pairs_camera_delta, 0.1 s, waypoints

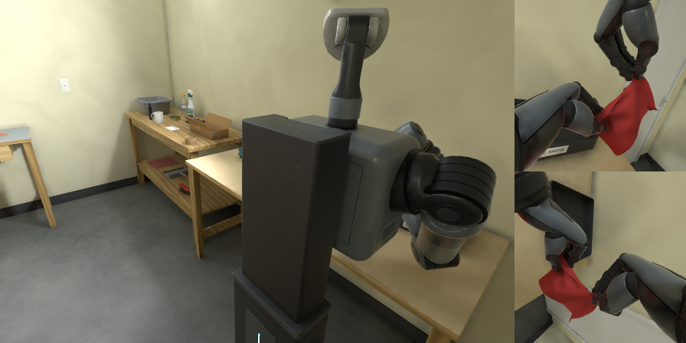R 624 40 874, 55 79 -28, 56 -10 82, 0, tips 17 33 123, 23 47 124, 6 45 124, -13 47 121. L 610 129 933, 63 64 -44, -77 50 -39, 0, tips 17 -36 125, 24 -53 126, 6 -52 126, -13 -48 121. Base. Camera 1448, 2 -92 -40

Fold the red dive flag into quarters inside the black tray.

R: position x=+0 y=-1 z=-1 thumb thumb_x=+4 thumb_y=+32 thumb_z=-15 index index_x=-1 index_y=-20 index_z=-10 middle middle_x=+0 middle_y=-8 middle_z=-5 ring ring_x=+0 ring_y=+0 ring_z=+0 | L: grip=-1 thumb thumb_x=+5 thumb_y=-40 thumb_z=-19 index index_x=-2 index_y=+23 index_z=-11 middle middle_x=+0 middle_y=+13 middle_z=-7 ring ring_x=-1 ring_y=+0 ring_z=+0 | base forward=+0 left=+0 turn_left=+0.1
